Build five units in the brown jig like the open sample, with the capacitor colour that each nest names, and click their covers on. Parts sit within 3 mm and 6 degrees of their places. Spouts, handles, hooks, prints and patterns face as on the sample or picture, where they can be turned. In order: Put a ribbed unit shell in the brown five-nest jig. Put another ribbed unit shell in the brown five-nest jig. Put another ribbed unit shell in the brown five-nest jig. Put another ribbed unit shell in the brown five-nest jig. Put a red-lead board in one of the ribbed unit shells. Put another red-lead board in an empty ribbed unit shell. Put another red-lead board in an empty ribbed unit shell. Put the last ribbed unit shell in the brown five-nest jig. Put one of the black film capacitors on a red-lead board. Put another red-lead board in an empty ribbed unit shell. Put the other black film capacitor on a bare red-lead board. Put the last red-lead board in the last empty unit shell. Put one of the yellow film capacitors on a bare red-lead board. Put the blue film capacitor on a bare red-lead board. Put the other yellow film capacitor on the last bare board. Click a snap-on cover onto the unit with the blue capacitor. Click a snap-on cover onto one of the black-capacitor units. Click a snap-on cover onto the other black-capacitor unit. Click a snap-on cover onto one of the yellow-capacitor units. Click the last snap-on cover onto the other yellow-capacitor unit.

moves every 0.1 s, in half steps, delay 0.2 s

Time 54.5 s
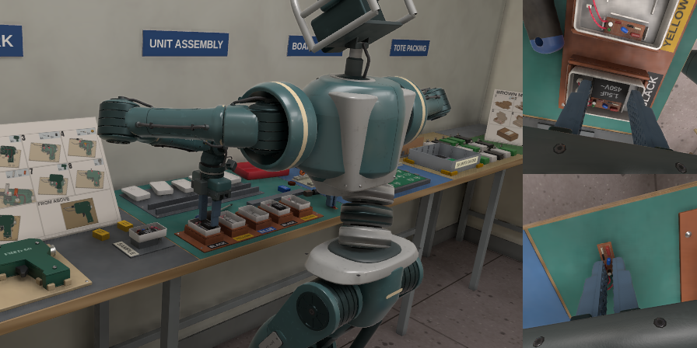C519 R568655657500600501427501432008e637569656 L476647580500600499569499427040e431571524

R473450478495500507500 L434486488500452500500
R461466470495498507500 L433496486500440500500
R451482464495498507500 L430498486500432500500
R447492463497500505500 L432500485500428500500e501494453
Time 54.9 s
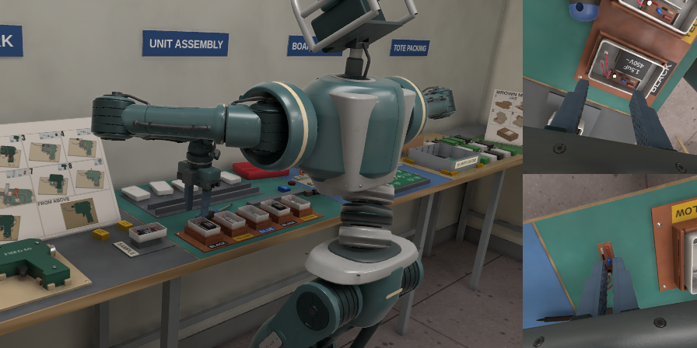C519 R565645655497600499427497432008e638568655 L467643578500600499583500445050e430569515

R446498461497500505500e449492532 L432500485500428500500e502492460
R446500461496500508500e448492531 L432500488501428502500
R448498460496500508500e448496528 L432498488501428502500
R448500460495500507500e444498526 L432500485500426500500
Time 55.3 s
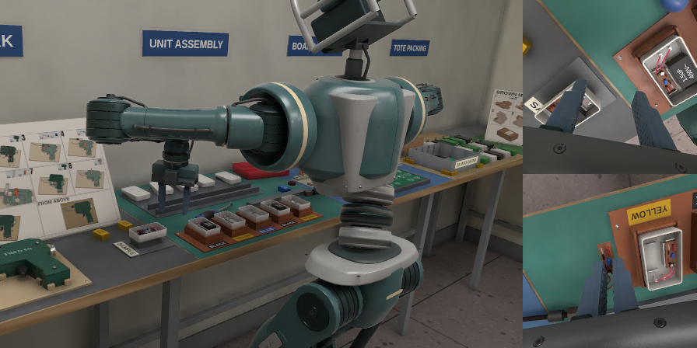C519 R554643647492600496428492431008e629567661 L452643575500600499600500493050e430568506

R446500461495500507500e441500526 L432500485500428500500
R447500463496500508500e442500520 L432500488500428500500
R449500461496500508500e441504519 L430500486500428500500
R449500461495498507500e438502516 L432502485500428500500
